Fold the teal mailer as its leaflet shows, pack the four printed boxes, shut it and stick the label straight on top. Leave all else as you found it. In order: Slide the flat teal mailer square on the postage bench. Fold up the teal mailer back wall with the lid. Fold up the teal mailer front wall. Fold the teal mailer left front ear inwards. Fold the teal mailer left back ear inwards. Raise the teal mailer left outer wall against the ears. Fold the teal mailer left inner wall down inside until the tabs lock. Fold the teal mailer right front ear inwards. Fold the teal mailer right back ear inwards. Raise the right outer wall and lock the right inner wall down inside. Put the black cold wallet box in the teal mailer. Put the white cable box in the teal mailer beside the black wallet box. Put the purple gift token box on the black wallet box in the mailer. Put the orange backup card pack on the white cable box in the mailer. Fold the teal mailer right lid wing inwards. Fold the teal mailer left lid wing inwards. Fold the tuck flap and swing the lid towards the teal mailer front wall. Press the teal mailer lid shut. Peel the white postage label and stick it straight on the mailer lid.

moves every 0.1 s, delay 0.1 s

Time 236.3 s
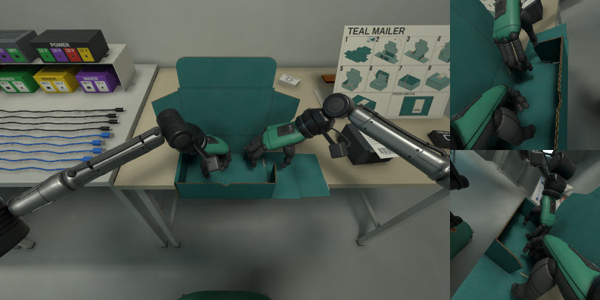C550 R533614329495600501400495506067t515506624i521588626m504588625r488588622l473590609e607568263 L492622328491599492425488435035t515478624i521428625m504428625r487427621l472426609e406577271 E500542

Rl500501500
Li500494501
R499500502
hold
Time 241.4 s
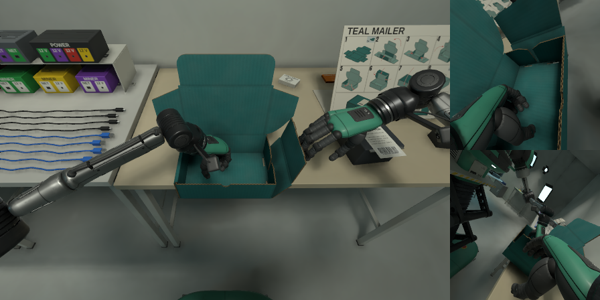C550 R553595325472596496405472486067t515506624i521588626m504587626r488588622l472590609e612566256 L491622328491599492425488435035t515478624i521428625m504428625r487427621l472426609e406577271 E500542

R457491512501511491500m500502499
R456500506501509491500 Li501493501
R456508502501507491500
R459517500500504490500
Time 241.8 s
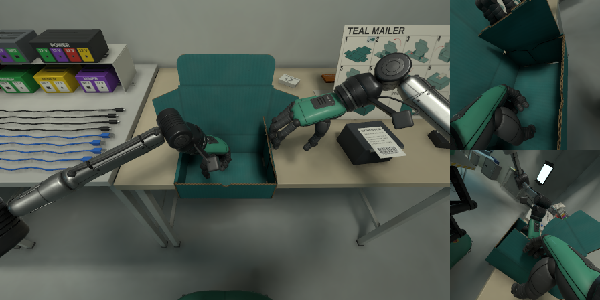C550 R535594328485599500401485499067t515506624i521587626m504587625r488588622l472590609e607567263 L491622328490599492425487435035t515478624i521428625m504428625r487427621l472426609e406577271 E500542

R464524500500501490500
R475532501500500491500 Li501493502
R487534501500500493500i499504499m500500501
R496523501500500496500m500499500
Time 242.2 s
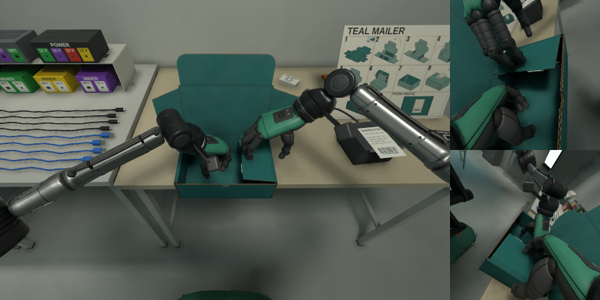C550 R524606327498600500400498500067t515506624i521587626m504589625r488588622l472590609e601571268 L492622328491599492425488435035t515478624i521428626m504428625r487427621l472426609e407577271 E500542

R500510501
hold
Ri501499500
hold
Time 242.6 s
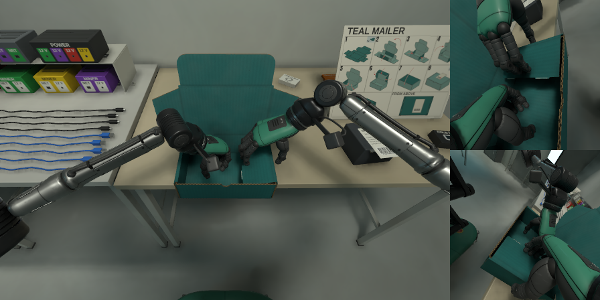C550 R524608327500600500400500500067t515506624i521588625m504588625r488588622l472590609e600572268 L491622328491599492425488435035t515478624i521428626m504428625r487427621l472426609e406577271 E500542

R500501501t500503500i500496500m500497500r500497500l500496500
R499505501t500506500i500493500m500495500r500495500l500493500
R499509500500501499500r500495500l500494500
R499509500500501498500t500505500i500494500m500495500r500495500l500494500
